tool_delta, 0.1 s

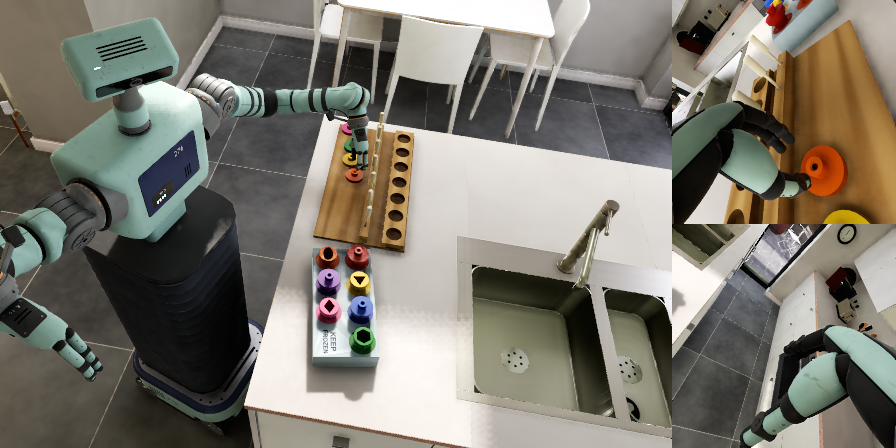R -317 657 290, 0 100 0, 89 0 -46, 81, tips 13 -10 103, 18 89 104, 3 90 105. L 149 1085 1142, 0 100 0, -37 0 93, 33, tips 12 -16 104, 20 -62 105, 5 -62 105. Base. Camera 1160, 6 77 63, 100 -8 0

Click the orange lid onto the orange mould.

R500500500500500500500 L501500505500500500501t500500500i499499500m500500500 B500500500
